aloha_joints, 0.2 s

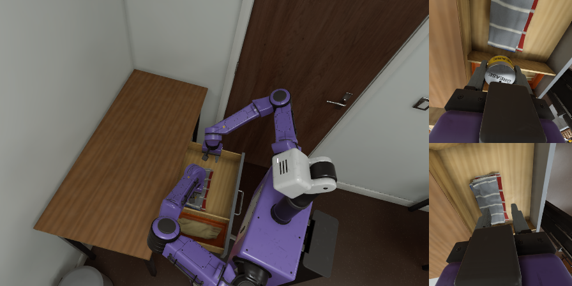R joints 126 68 31 122 69 78 -77, 383 -312 221, -9 -2 -100, -97 -21 10, 46. L joints 90 -4 66 86 -66 -78 33, 391 -105 179, 0 0 -100, -98 -20 0, 57. Torso joints 843. Base. Camera 228 375 1365, 13 -56 -82, -90 -41 14
[1.572, -0.072, 1.144, 1.498, -1.158, -1.357, 0.583, 0.61, 2.193, 1.184, 0.538, 2.138, 1.199, 1.367, -1.347, 0.49, 0.843, 0.000, 0.000, 0.000]

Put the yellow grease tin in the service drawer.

[1.582, -0.103, 1.137, 1.543, -1.169, -1.347, 0.655, 0.55, 2.201, 1.185, 0.538, 2.140, 1.200, 1.374, -1.351, 0.49, 0.840, 0.000, 0.000, 0.001]
